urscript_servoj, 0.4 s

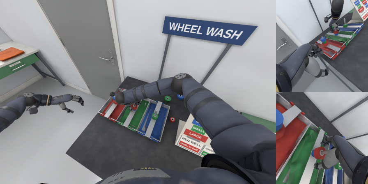R joints 76 6 -112 82 53 -92 123, 512 -37 89, -14 -10 -99, 78 -63 -4, 74, tips 15 2 125, 23 91 126, 6 91 125, -10 41 65, -22 39 59. L joints 42 64 -55 75 130 -64 -70, 504 343 166, -10 -34 -93, -50 83 -25, 60, tips 15 -9 124, 21 -84 125, 4 -84 125, -13 -84 122, -27 -86 109. Torso joints 847. Base. Head -8 50. Camera 127 -10 714, 64 -9 -77, -14 -99 0
servoj([1.3246, 0.1009, -1.9496, 1.4364, 0.9281, -1.6022, 2.1383]) # right
rq_move(58) # right
set_thumb([0.015, 0.002, 0.125]) # right
set_index([0.023, 0.091, 0.126]) # right
set_middle([0.006, 0.091, 0.125]) # right
set_ring([-0.010, 0.041, 0.065]) # right
set_little([-0.022, 0.039, 0.059]) # right
servoj([0.7346, 1.1249, -0.9575, 1.3075, 2.2647, -1.1179, -1.2143]) # left
rq_move(95) # left
set_thumb([0.015, -0.009, 0.124]) # left
set_index([0.021, -0.084, 0.125]) # left
set_middle([0.004, -0.084, 0.125]) # left
set_ring([-0.013, -0.084, 0.122]) # left
set_little([-0.027, -0.086, 0.109]) # left
set_torso([0.847])
set_base([0.000, 0.000, 0.0000])
set_head([-0.1383, 0.8726])

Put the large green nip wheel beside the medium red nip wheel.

servoj([1.3892, 0.1218, -1.9229, 1.5046, 0.9767, -1.6488, 2.1368]) # right
set_ring([-0.010, 0.040, 0.066]) # right
set_little([-0.021, 0.039, 0.059]) # right
servoj([0.7329, 1.1235, -0.9577, 1.3052, 2.2650, -1.1173, -1.2171]) # left
rq_move(97) # left
set_torso([0.848])
set_base([0.000, 0.000, -0.0001])
